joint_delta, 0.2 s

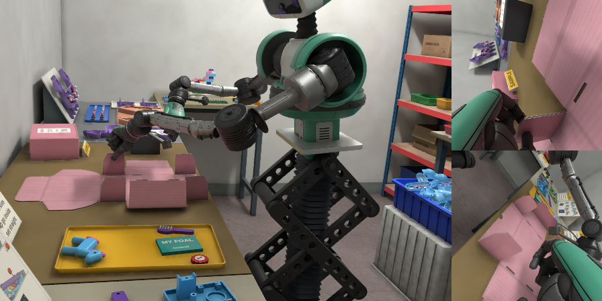R joints 19 58 -21 117 90 -64 -67, 424 -177 97, 27 11 -96, -3 99 10, 28, tips 16 17 106, 16 76 107, 6 44 74, -10 40 66, -21 39 59. L joints 63 11 -72 68 53 -35 -50, 620 -104 54, 64 -2 -77, 1 100 -1, 0, tips 18 -37 106, 19 -51 108, 7 -45 63, -10 -43 56, -22 -42 51. Torso joints 256. Base. Camera 546 1434 495, -18 -95 -25, -98 17 6

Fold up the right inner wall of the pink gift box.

R552474508347600411398499t500500500i501500500m500500500r500500500l501500500 L501499500498502499498500t502485491i503515489m500500500r500500500l501501501 B500500500
